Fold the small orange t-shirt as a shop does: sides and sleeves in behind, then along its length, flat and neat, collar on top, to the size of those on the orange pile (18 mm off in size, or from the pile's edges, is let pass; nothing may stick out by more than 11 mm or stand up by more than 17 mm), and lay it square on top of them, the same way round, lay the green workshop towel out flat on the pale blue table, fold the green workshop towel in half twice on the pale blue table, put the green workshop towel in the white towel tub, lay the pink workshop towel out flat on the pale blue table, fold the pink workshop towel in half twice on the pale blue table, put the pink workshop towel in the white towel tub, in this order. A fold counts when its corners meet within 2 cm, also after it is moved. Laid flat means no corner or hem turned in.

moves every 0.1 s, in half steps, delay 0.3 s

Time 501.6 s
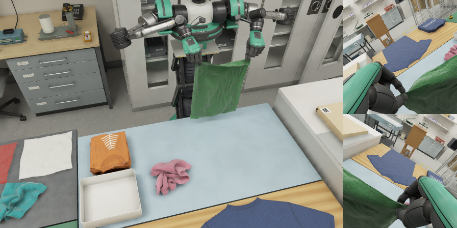C546 R534706540523597491528485405000t510541623i517553624m507545563r490543556l478542551e434691574 L596707552481597484492515598000t517461623i518446624m506455563r490458556l478459551e666693636

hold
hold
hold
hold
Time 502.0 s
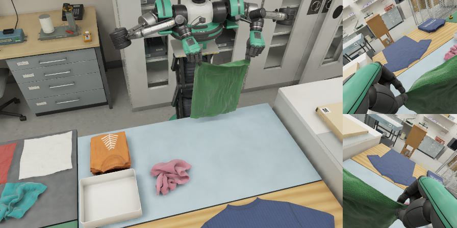C546 R534706540523597491528485405000t510541623i517553624m507545563r490543556l478542551e434691574 L596707552481597484492515598000t517461623i518446624m506455563r490458556l478459551e666693636

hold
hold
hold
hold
